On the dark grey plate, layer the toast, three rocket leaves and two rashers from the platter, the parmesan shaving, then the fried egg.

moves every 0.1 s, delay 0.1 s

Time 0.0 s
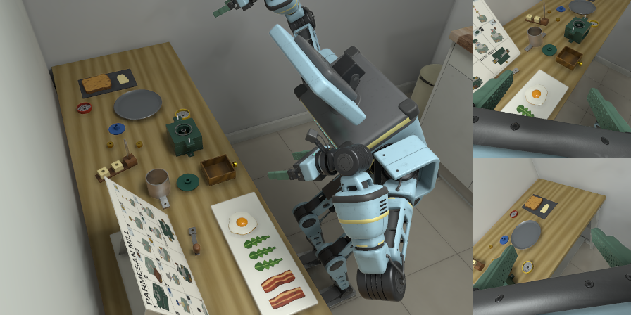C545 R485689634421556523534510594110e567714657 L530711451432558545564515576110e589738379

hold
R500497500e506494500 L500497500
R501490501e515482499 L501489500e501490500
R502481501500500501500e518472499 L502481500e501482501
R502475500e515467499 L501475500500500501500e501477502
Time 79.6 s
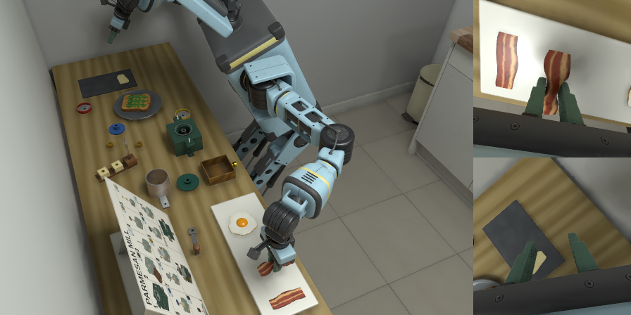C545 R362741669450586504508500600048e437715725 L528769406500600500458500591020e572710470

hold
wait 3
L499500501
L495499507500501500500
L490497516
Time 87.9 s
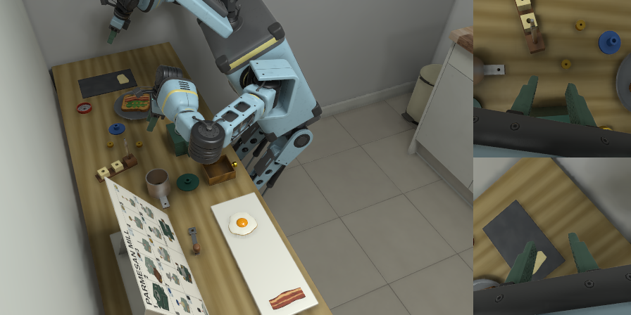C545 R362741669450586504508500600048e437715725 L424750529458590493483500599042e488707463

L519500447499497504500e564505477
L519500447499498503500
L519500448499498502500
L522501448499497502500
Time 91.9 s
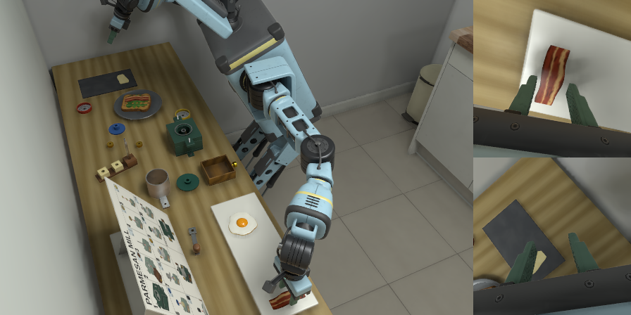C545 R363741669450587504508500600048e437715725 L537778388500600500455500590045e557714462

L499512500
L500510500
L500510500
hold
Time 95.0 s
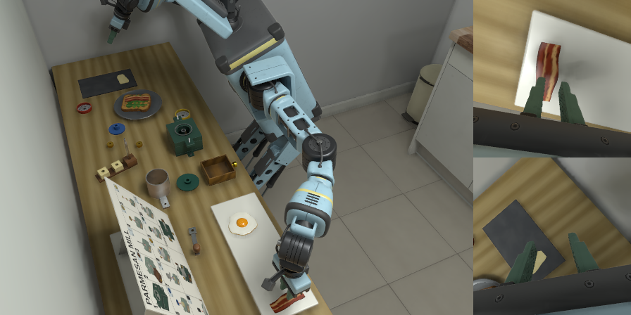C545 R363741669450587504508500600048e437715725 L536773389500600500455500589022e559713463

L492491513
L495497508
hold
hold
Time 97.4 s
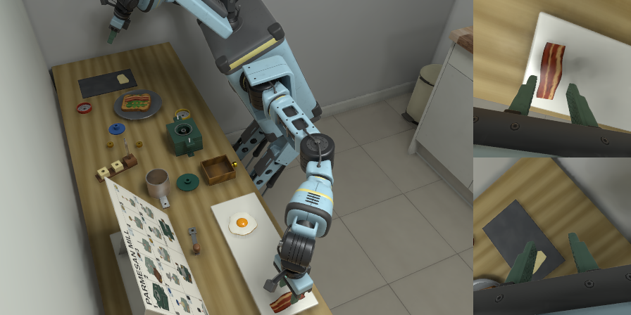C545 R363741669450587504508500600048e437715725 L537774387500600500451501587045e556713462

L499516498500495500500
L500512499
L500510500
L500509500
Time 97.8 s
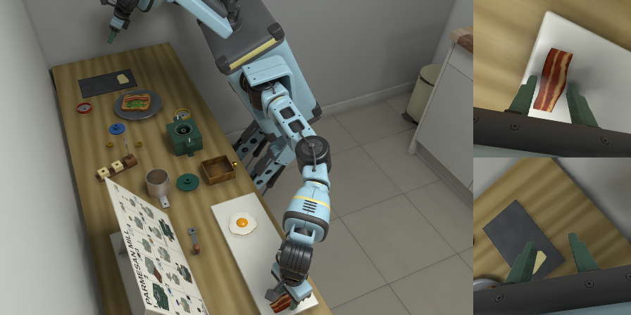C545 R363741669450587504508500600048e437715725 L537780386500600499445501584045e554713461

hold
hold
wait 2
L500507500
L500505500
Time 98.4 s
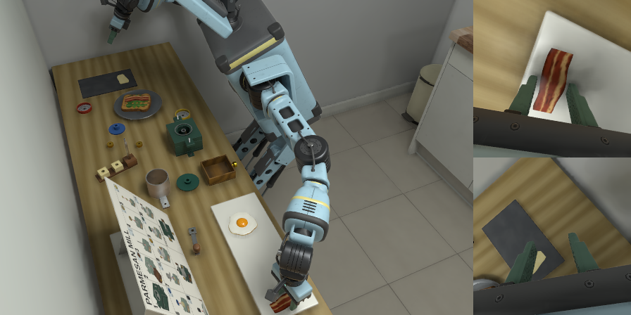C545 R363741670450587504508500600048e437715725 L537780386500600499445501584044e554713461

L500502500
L500500500
hold
hold
L500500500500500500477
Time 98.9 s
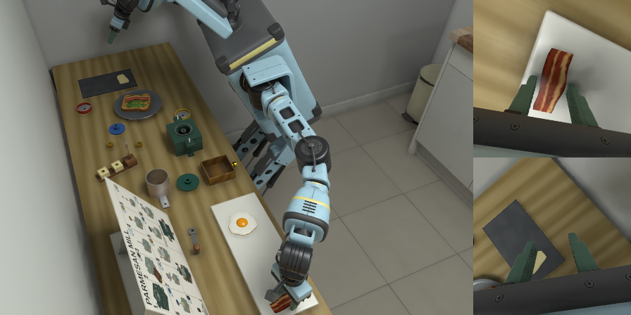C545 R363741669450587504508500600048e437715725 L537780386500600499446501584045e555713461

hold
hold
hold
hold
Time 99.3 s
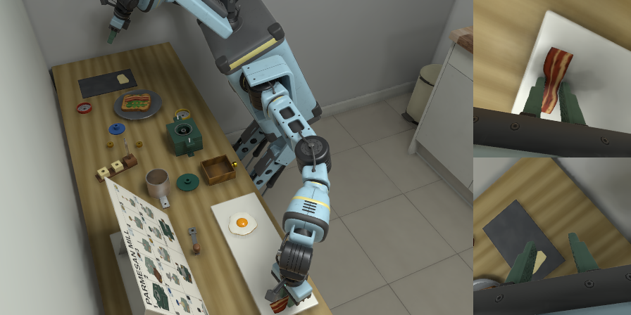C545 R363741669450587504508500600048e437715725 L537780386500600499445501584023e555713461

hold
hold
hold
L500500500500500500496
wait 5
L500500500500500500522
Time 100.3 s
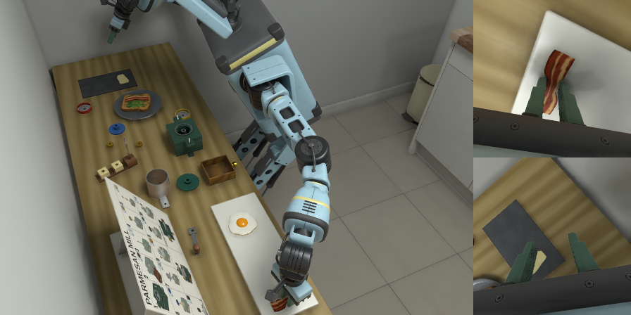C545 R363741669450587504508500600048e437715725 L537780386500600499445501584019e554713461

hold
hold
hold
hold
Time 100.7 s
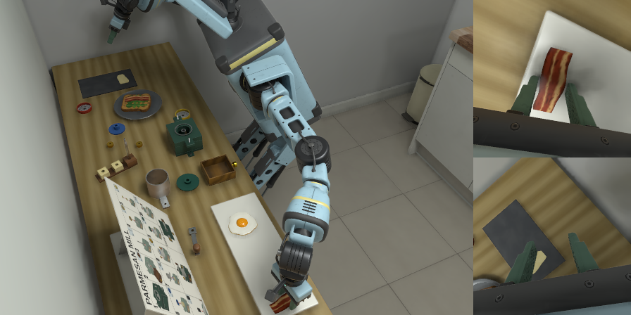C545 R363741669450587504508500600048e437715725 L537780386500600499445501584041e555713461

hold
L500499500500500500484
hold
L500500500
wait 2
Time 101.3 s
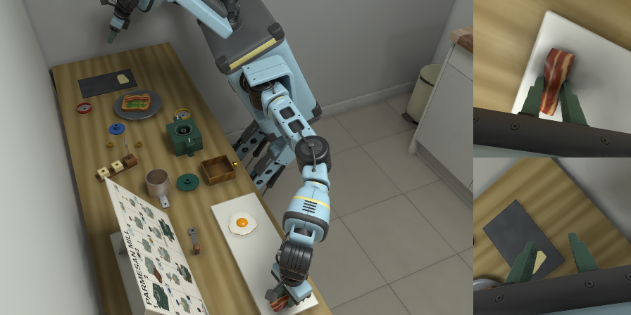C545 R363741669450587504508500600048e437715725 L537780386500600499445501584025e555713461

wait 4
L500501500
hold
hold
hold
L500493500e503503501
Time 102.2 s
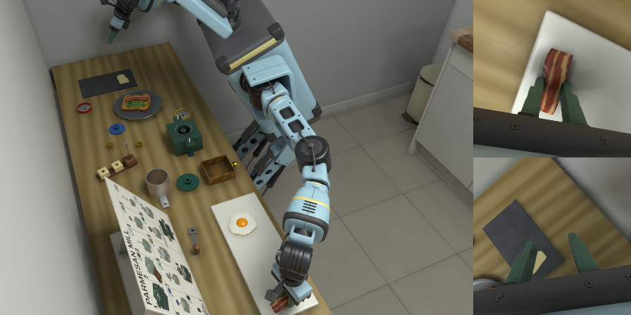C545 R363741669450587504508500600048e437715725 L537780386500600499445501584025e554713461

L500485501
L498477505
L495473509
L493480512
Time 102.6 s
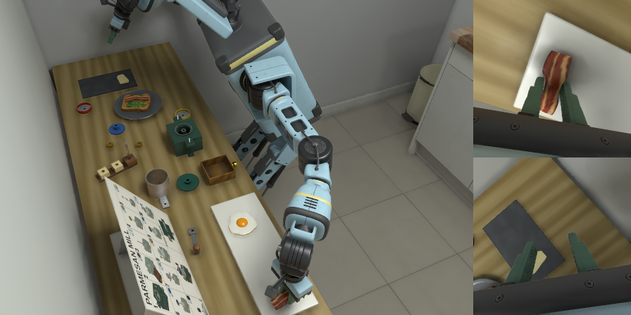C545 R363741669450587504508500600048e437715725 L536773388500600500445501584025e558713462

L493491512
L495497508
L498499503500500500500
hold
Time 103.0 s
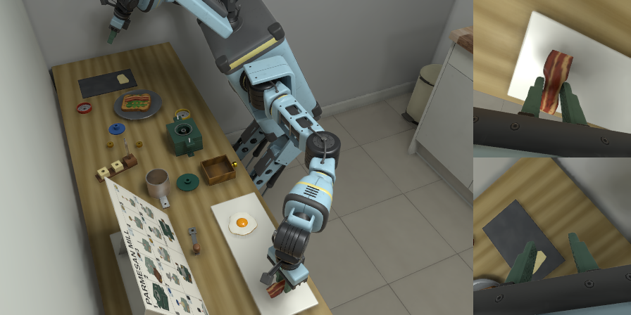C545 R363741669450587504508500600048e437715725 L533769391500600499445501584025e561712464

hold
hold
hold
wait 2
L494498506500501500497
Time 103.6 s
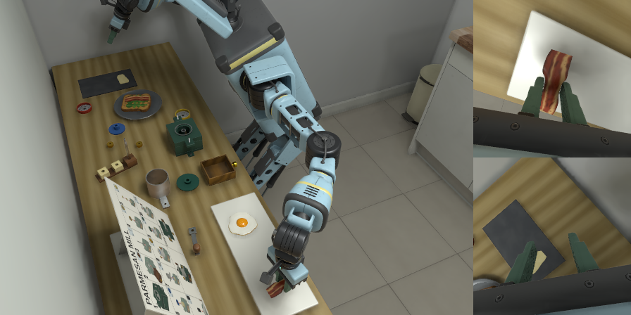C545 R363741669450587504508500600048e437715725 L533769392500600499445501584025e561712464

L488496514500502500496
L480494525500502500500
L473493533500502500500e516499510
L468492537500503500500e513501508
